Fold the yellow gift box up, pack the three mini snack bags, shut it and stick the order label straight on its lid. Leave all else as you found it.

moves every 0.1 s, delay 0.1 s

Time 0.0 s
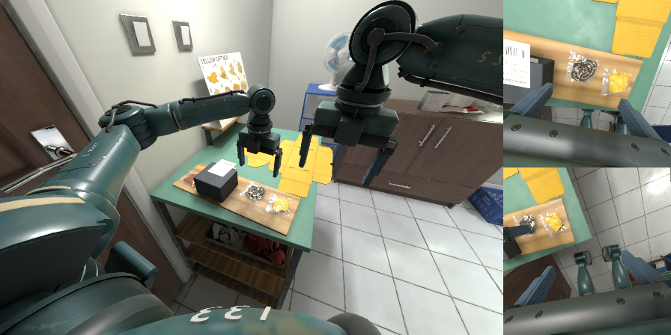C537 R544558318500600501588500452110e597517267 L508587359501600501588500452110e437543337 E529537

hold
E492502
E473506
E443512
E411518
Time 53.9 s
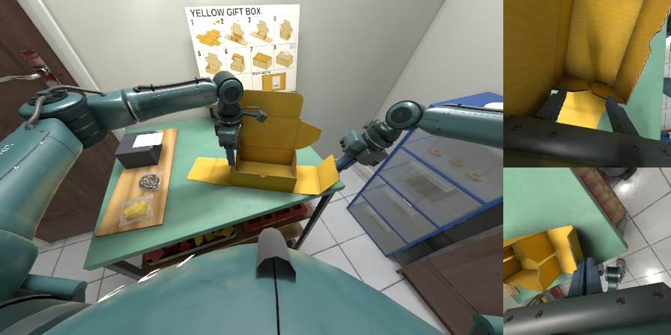C547 R568603340458591506590542487007e626534274 L489598352501600500486500401065e423544316 E506547

R488502502503500516540
R486502503502500515540
R485502503502500514540
R485503503502500514538
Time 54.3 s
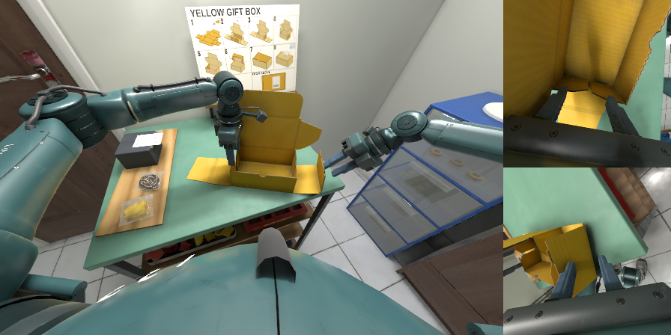C547 R563603341439579509578562489043e628541271 L489598352501600500486501401065e423544316 E506547

R486504503502500512500
R488505503501500509500
R488504502501501507500e498506503
R488503502501501506500e498504503
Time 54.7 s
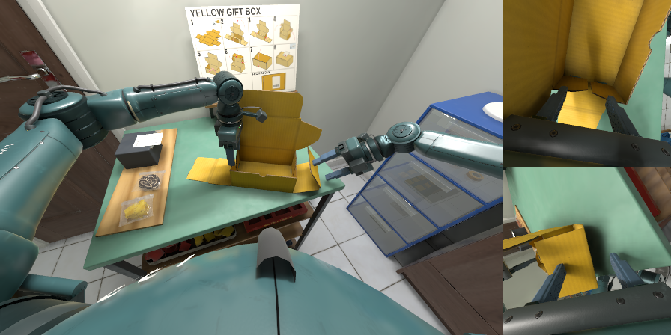C547 R557605342427568510567574491076e628546270 L489598352501600500486501401065e423544316 E506547

R488503502500500505500
R489502502500499504500
R491501502500500503500
R494501501
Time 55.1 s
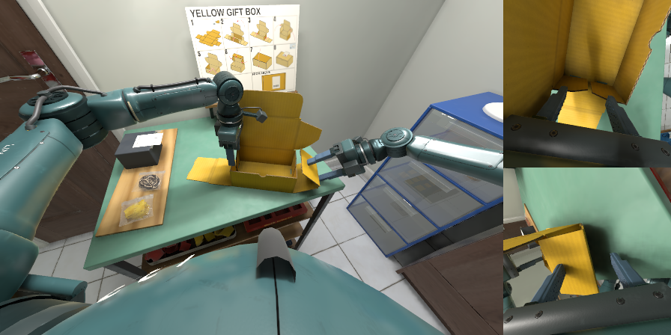C547 R553605342422562511562578491076e627548272 L489599352501600500486501401065e423544316 E506547

hold
hold
hold
R494498502500500499482
R487494503500500497500
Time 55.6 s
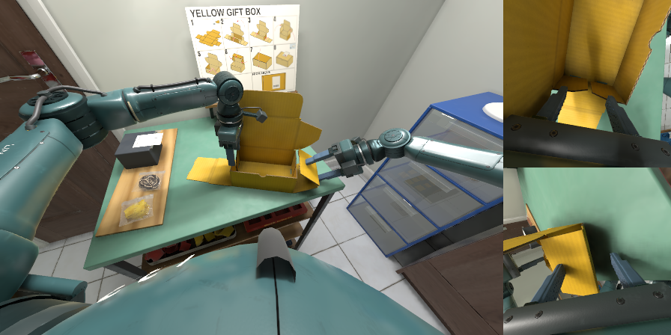C547 R552605342422561511561579491076e627549272 L489599352501600500486501401065e423544316 E506547

R482490504499500494500
R480489504498500490500
R477490504498499486500
R477493504497499482500e477467527
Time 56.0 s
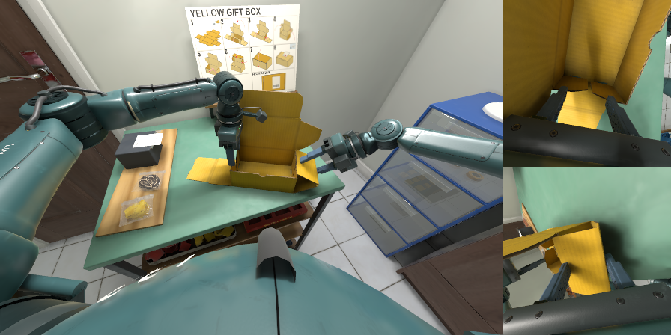C547 R545601343428568511567573490059e624544277 L489599352501600500486501401065e423544316 E506547

R480497503496500479500
R483500503496500477500
R488503502497500479500
R491504502498500483500
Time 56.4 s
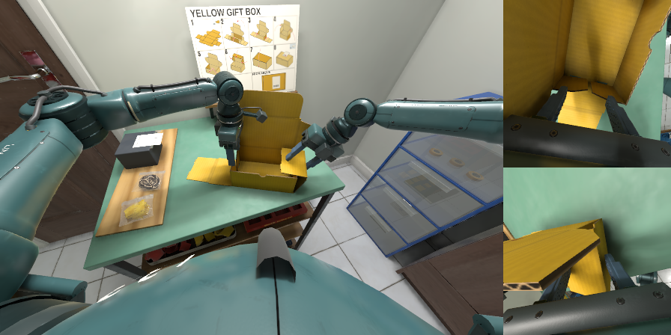C547 R537599344451587507586550488059e613530288 L489599352501600500486501401065e423544316 E506547

R496503502498500490500
R499501501499500496500
R500501501
hold
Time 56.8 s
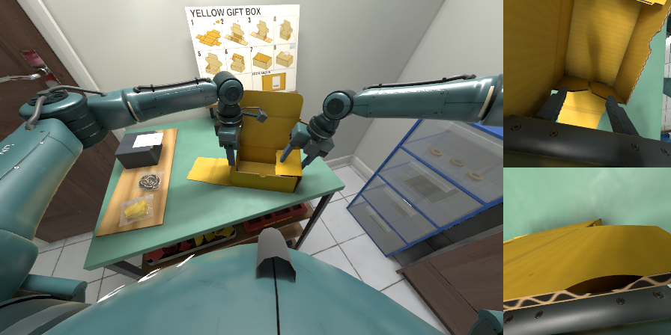C547 R535600345466594505593534487058e605525293 L489598352501600500486501401065e423544316 E506547

hold
hold
R503506501504500493468e491487502
R505511501508501485500e483480505
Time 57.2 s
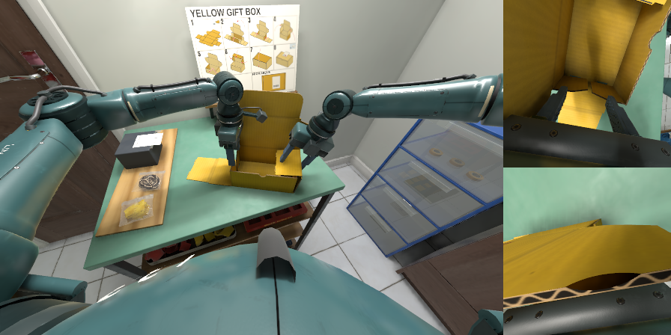C547 R535600345467594506593534487058e605525293 L489598352501600500486501401065e423544316 E506547

R504515501511501480500e479484508
R503518501513502479500e478495511
R503525502514502481500e482506512
R504533502514502484500e483516514
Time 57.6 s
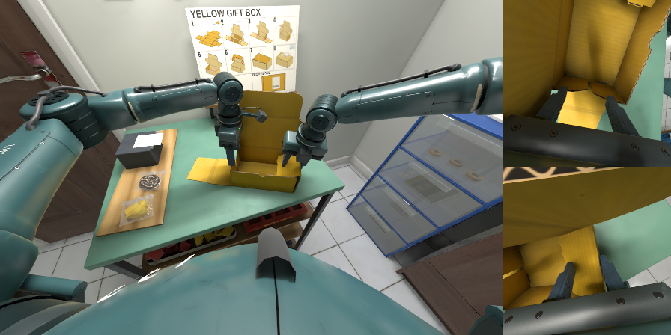C547 R536603346492597524599511488041e598518296 L489599353501600501486501401065e424545316 E506547

R502535502510502490500e488519512 L501512498
R500522501506501495500e493512507
Re495506504
hold
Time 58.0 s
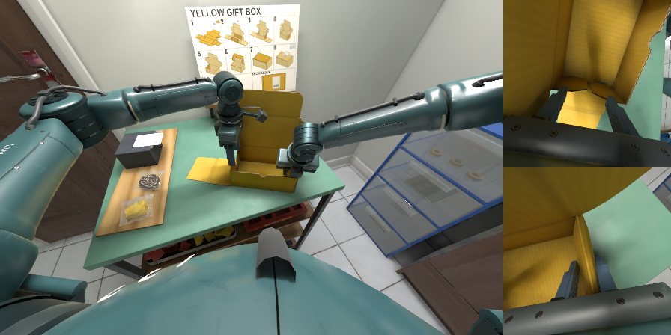C547 R537613346505593537599500486027e593523299 L489598352501600500486500401065e423544316 E506547

R500504501500500500497
R500504501500500500496
R500504501499500500509
hold
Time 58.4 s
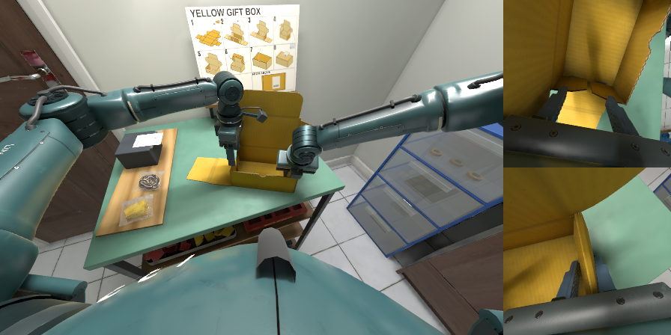C547 R537613346506593537599500486025e592523300 L489598352501600500486500401065e423544316 E506547

hold
R500501501500500500500 L500501501500500500500
hold
hold
hold
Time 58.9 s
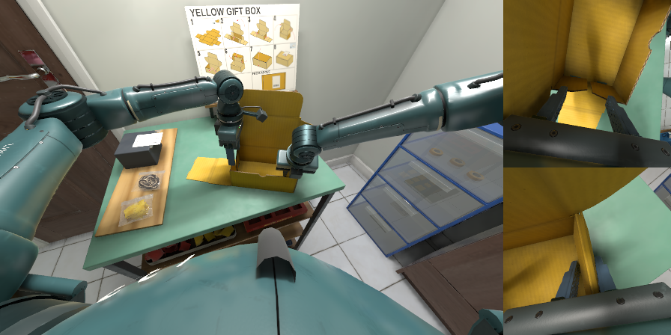C547 R537613345506593537599500486026e592523299 L489598352501600500486500401065e423544315 E506547

hold
R500495500498500501500 L501507498
R500491500497500501500 L501511497499501501500
R500498500500500500500 L501512497
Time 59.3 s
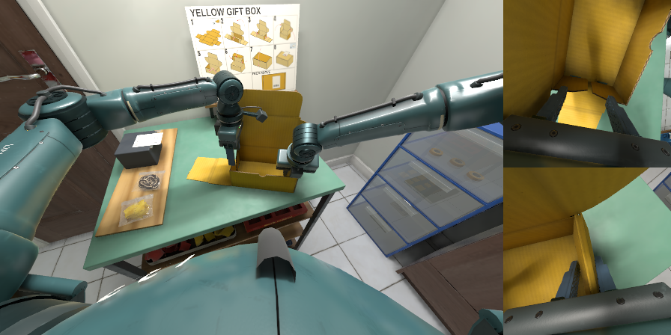C547 R537612345505593535599500486027e593523299 L489598352501600501486501401065e423544316 E506547

R500508501502500500500
R500509501502499500500
R500505500
R500504500
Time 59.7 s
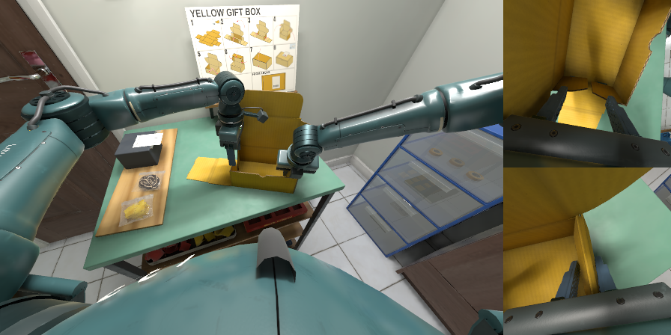C547 R537613346505593537599501486027e593524299 L489598352500600501485501401065e424545316 E506547

hold
R500504500499500500490
R503504500499500500490
R505504499499500500490e507505498
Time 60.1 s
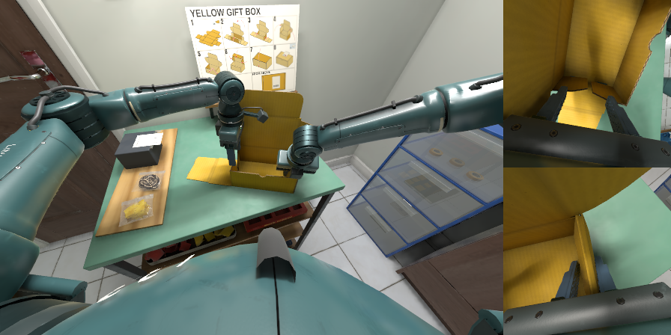C547 R537613346505593537599500486023e593524299 L489598352500600501485501401065e424545316 E506547

R503504499500500500490e507509499
R503505499e507510499
R500509500499499500495
R500514500
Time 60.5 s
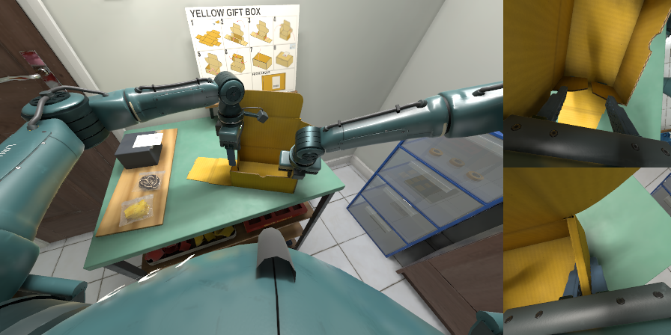C547 R539614346506592538599500485010e595526299 L489598352500600501485501401065e424545316 E506547

R499519500
R499524500
R499523499
R499522499
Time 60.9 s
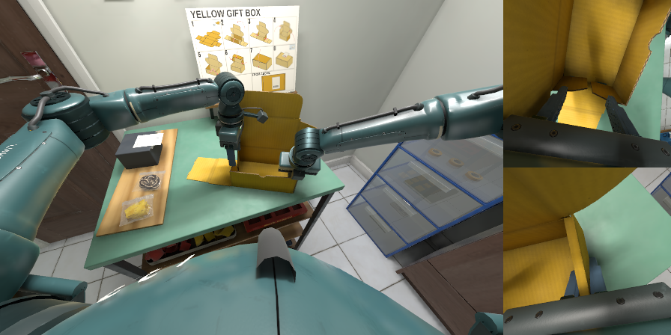C547 R539615346506592538599499485010e595528300 L489599352500600501486501401065e424545317 E506547

hold
hold
hold
hold
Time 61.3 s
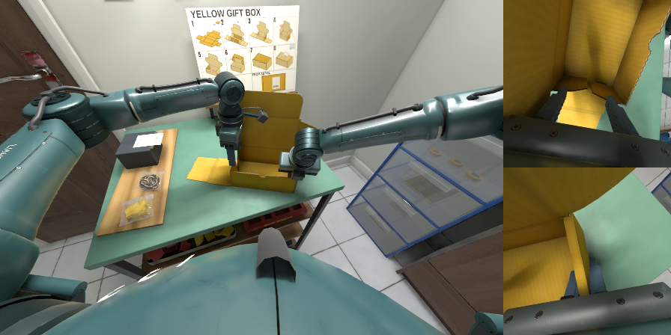C547 R539615346506593537599499485009e595528300 L489598352500600500486500401065e424545317 E506547

R499519500 L500507499499500501460
R499517500 L499502499499499501460
R499515500 L494495499499494500460
R499513500 L488488501500487500460
